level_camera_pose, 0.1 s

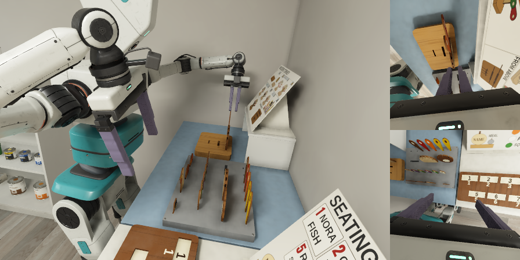R -107 250 468, 22 95 21, -20 25 -95, 128. L 220 341 1125, -7 90 -43, 98 -1 -18, 18. Base. Camera 531, 3 39 92, 100 -7 0
R473563367522595521480525405128 L555585531493590457598499482018 B500500500

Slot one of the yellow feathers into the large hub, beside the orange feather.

L554587518493590457598499482018
